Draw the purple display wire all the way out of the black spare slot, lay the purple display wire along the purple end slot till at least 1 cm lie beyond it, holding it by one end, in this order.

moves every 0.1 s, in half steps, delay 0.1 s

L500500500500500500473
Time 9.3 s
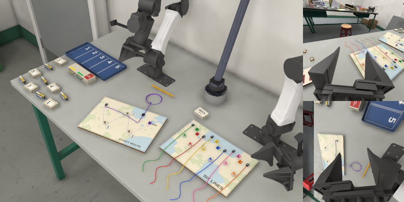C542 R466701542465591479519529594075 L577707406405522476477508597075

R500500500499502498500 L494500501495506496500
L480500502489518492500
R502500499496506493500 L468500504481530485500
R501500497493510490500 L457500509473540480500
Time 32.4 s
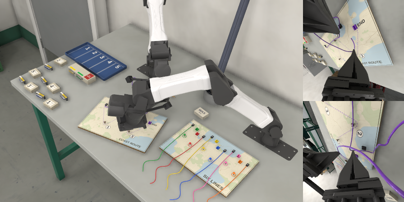C542 R489728487483576438528565571000 L484727472475586545520550416000

hold
hold
hold
hold
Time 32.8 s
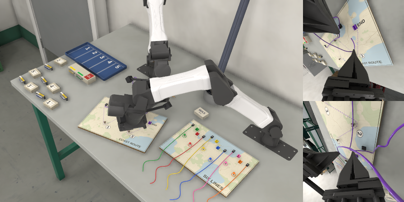C542 R489728487483576438528565571000 L484727472475586545520550416000

hold
hold
hold
R504478498502500499500 L503502501500502500500
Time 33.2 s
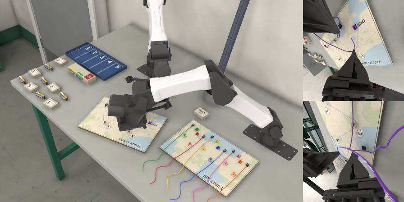C542 R489728487483576438528565571000 L484727472475586545520550416000

R506452499
R506424506 L502506499497502504500
R495414516497504499500 L500508500497502506500
R470416521494512501500 L501510497495502507500
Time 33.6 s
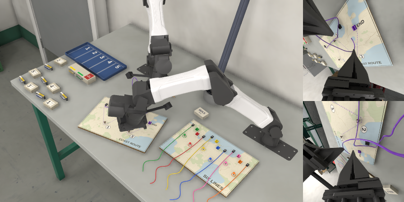C542 R490716488483576437528564571000 L484729472474586545519550415000

R443428521491520500500 L501510497494502510500
R417448520487530500500 L502512499492502511500
R401468519483534502500 L502512499491502512500
R395484520482536505500 L501512497492504511500
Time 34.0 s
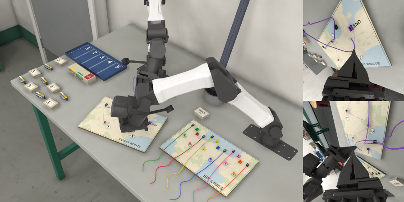C542 R479707491474572436537569562000 L485731472470586542516548414000

R395490525482534505500 L501510497492504511500
R410496526485530506500 L499510498494502510500
R426498524487524505500 L499506498495502507500
R450500518490516503500 L499504498497502506500
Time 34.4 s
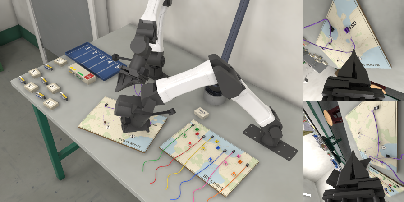C542 R460705496458564436546576546000 L485733472466586539512545412000

R467498511493512504500 L499502498
R482498505496506502500
hold
hold
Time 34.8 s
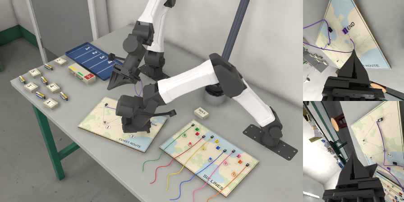C542 R455705498452561437548578540000 L485734471465585539511545411000

hold
hold
L497498499497500504500
L497496499493498508500
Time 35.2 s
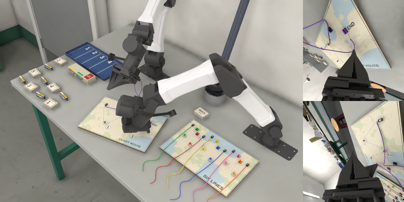C542 R455705498452561437548578540000 L485734472465585539511545411000

L499494498488494516500
L499494498483490523500
L498492501481488528500
L498492501479488529500
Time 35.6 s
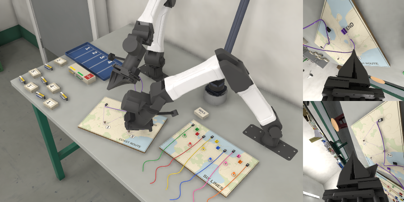C542 R455705498452561437548578540000 L485733472450583527510536407000

L498490501479488529500
L500492500482488526500
L501494502485490522500
L500496504
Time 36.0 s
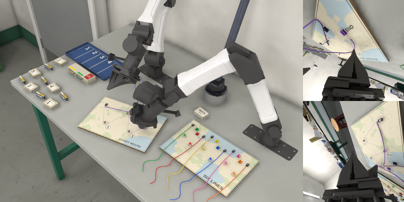C542 R455705498452561437548578540000 L486732472438577515511528405000

L501498506
L500500509
L502500508
hold
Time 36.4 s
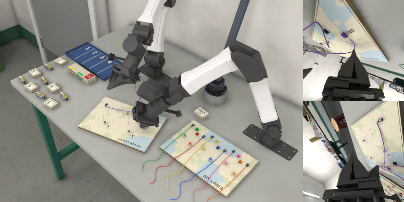C542 R455705498452561437548578540000 L486732473436576513511526404000

hold
L498496501499498503500
hold
hold
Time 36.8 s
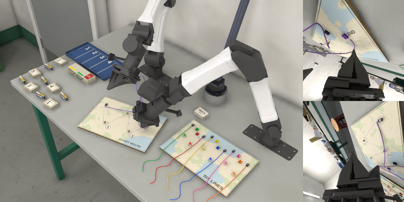C542 R455705498452561437548578540000 L486732473436576513512526404000

hold
hold
L497496504
L498496508503498501500
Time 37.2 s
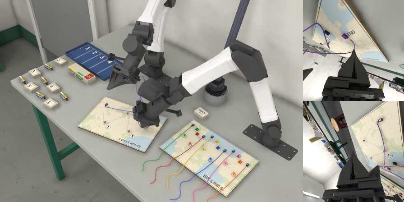C542 R455705498452561437548578540000 L486733474436576513512526404000

L499494510
L497494511505498502500
hold
hold
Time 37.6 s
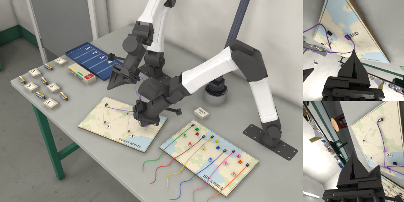C542 R455705498452561437548578540000 L486732475436576514513528405000

hold
hold
hold
hold
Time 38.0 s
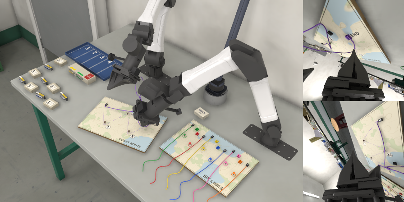C542 R455705498452561437548578540000 L486732475436576514513528405000

L498496501498502501500
L498496501496504502500
hold
L500498504
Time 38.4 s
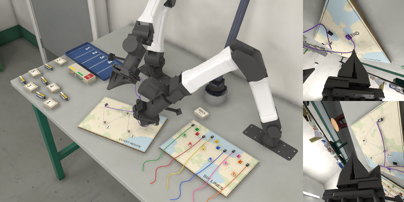C542 R455705498452561437548578540000 L486732475436575514511527404000

L502498508
L505500509
L505500509
L504498507
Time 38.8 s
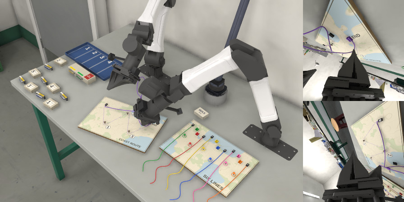C542 R455705498452561437548578540000 L487732476436576514511526404000

hold
L499498503
hold
hold
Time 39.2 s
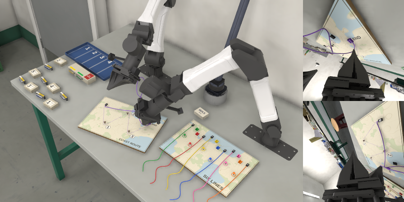C542 R455705498452561437548578540000 L488733477436576514510526404000

hold
hold
hold
hold
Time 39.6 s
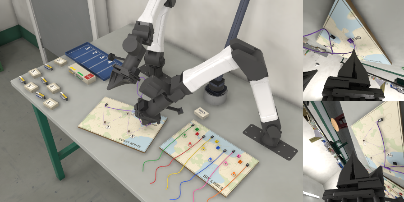C542 R455705498452561437548578540000 L488733477436576514510526404000

hold
hold
L503500501501486502500
L506502503503474501500
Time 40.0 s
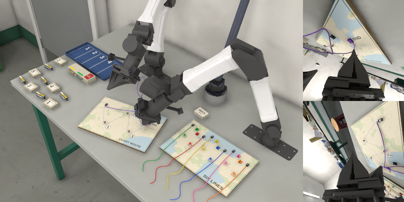C542 R455705498452561437548578540000 L488733477436576511515527405000

L509504504507470496500
L506504503511472492500
L506504503516476487500
L507504505517478484500
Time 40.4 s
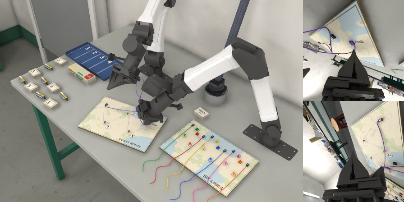C542 R455705498452561437548578540000 L489734478438579506533532411000

L510506506515480485500
L509506504514484488500
L506504503510490493500
hold
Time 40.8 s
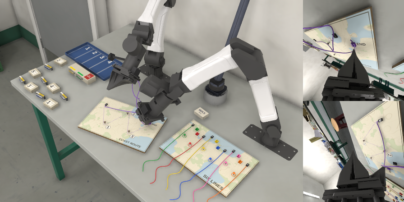C542 R455705498452561437548578540000 L490734478443582506542536417000

hold
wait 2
L504506503512490489500
L506508503522482481500
L507508505524478480500
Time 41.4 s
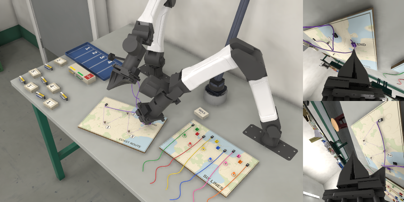C542 R455705498452561437548578540000 L490735478446584507549538421000

L508506507521480484500
L508506507515484490500
L508504507511490492500
hold
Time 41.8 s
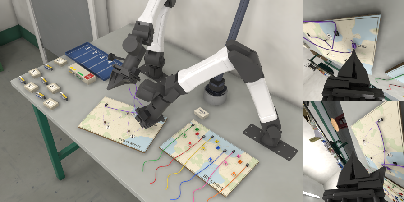C542 R455705498452561437548578540000 L491735478451586510559541431000

hold
hold
hold
hold
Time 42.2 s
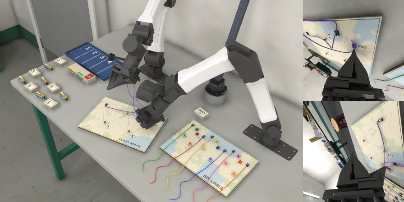C542 R455705498452561437548578540000 L491735478451587510560542431000

hold
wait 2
L505504504504500498500
L506502506500500500500
L504498507496500505500
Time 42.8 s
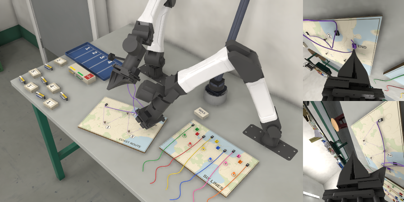C542 R455705498452561437548578540000 L491735479451587510560542432000

L503496505494500506500
L500496504494500506500
L500496504
hold
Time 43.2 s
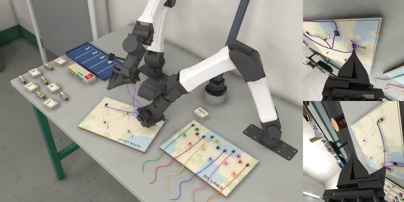C542 R455705498452561437548578540000 L491735479448585506558541430000

hold
hold
hold
L502498504
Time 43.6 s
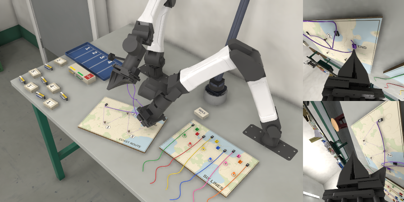C542 R455705498452561437548578540000 L491735479448585506558541430000

L503498505
L504498507
hold
hold
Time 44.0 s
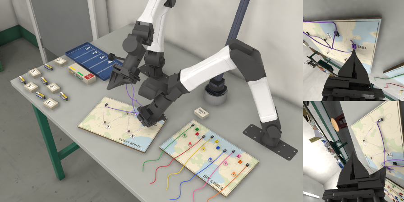C542 R455705498452561437548578540000 L491735479448585506558541430000

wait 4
L501498506500500500513
hold
hold
hold
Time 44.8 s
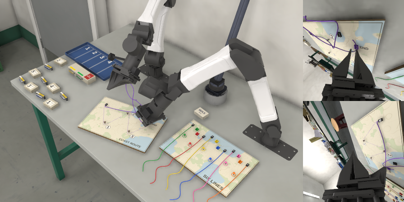C542 R455705498452561437548578540000 L491734480446584506558542430013

hold
hold
hold
hold
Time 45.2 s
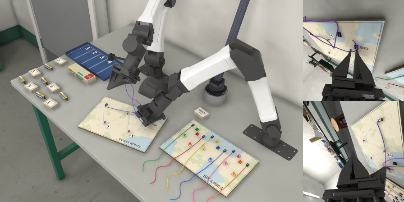C542 R455705498452561437548578540000 L491734480446584506558542430013

hold
hold
hold
hold
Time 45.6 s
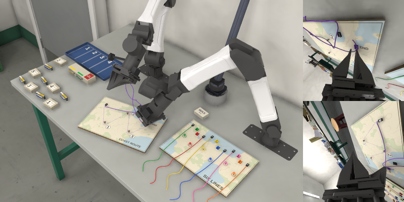C542 R455705498452561437548578540000 L491734480446584506558542430013

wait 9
L508498498
L509490495
L510478493
L508464493500502500500
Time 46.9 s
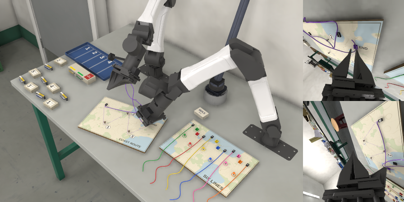C542 R455705498452561437548578540000 L492733479447585506558541430013

L506454490502502504500
L509446486503502510500
L513436477504500516500
L516426471504496520500
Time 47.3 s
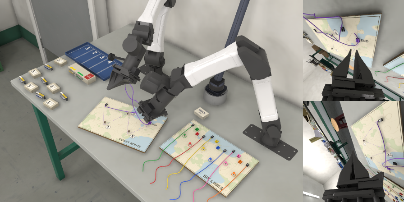C542 R455705498452561437548578540000 L493723476443582507556545430013

L517422464506492524500
L516424457507490526500
L514434458508488523500
L511446465508488519500
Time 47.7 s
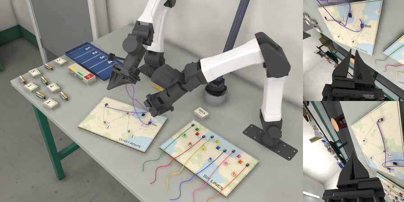C542 R455705498452561437548578540000 L496709469431572506552556436013

L507458471507492512500
L505470479505494509500
L503482489
L501492497502498504500
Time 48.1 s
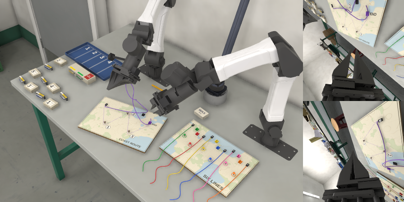C542 R455705498452561437548578540000 L497704464426568505552561440013

hold
hold
hold
hold
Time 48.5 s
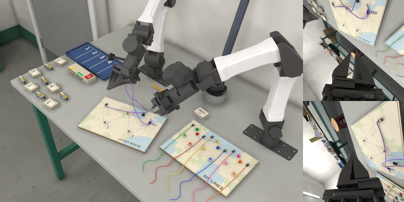C542 R455705498452561437548578540000 L497704464426567505552561440013

hold
hold
hold
hold
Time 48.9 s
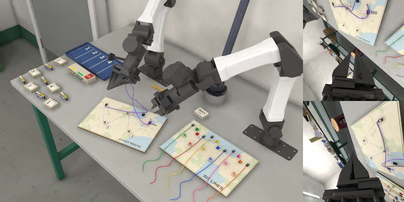C542 R455705498452561437548578540000 L497704464426567505552561440013

done
